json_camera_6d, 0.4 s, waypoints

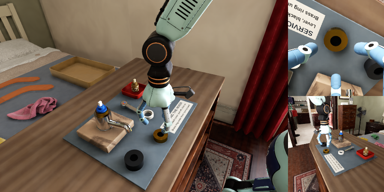R 47 85 571, 4 81 58, -59 48 -64, 64, tips 0 -40 147, 35 20 146, -34 20 147. Base. Camera 487, -4 -81 -58
{"arm": {"position": [0.047, 0.085, 0.571], "rotation": [0.805, 0.319, -0.500, -0.592, 0.485, -0.644], "gripper": 0.064, "thumb": [0.000, -0.040, 0.147], "index": [0.035, 0.020, 0.146], "middle": [-0.034, 0.020, 0.147]}, "base": [0.000, 0.000, 0.000]}

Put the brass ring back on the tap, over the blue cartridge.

{"arm": {"position": [0.056, 0.100, 0.580], "rotation": [0.868, 0.253, -0.426, -0.494, 0.523, -0.695], "gripper": 0.064, "thumb": [0.000, -0.040, 0.147], "index": [0.035, 0.020, 0.146], "middle": [-0.035, 0.020, 0.147]}, "base": [0.000, 0.000, 0.000]}
